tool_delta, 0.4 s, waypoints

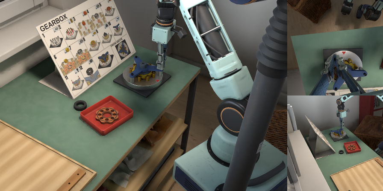R 100 814 1198, 0 100 0, -38 0 -92, 8. Base. Camera 903, 2 63 77, 100 -4 0

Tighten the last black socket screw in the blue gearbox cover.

R499501500500500500510 B500500500
